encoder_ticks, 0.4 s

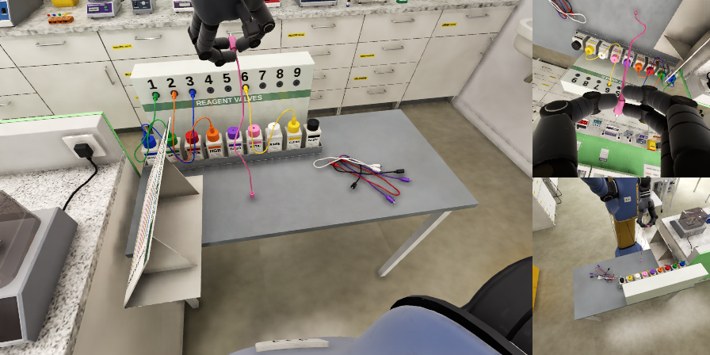R joints 147 28 -114 132 -70 11 91, 636 -90 1287, 52 -6 -85, -12 98 -14, 5, tips 0 -16 159, 15 10 161, -15 12 161. Torso joints 696. Base. Camera 129 -24 1508, 62 -16 -77, -25 -97 0
3726,2361,753,3546,1251,2169,3081,5,0,-16,159,15,10,161,-15,12,161,696,0,0,2048

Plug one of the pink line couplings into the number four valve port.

3714,2359,751,3553,1253,2154,3089,0,0,-7,154,15,2,156,-15,3,156,696,0,0,2048
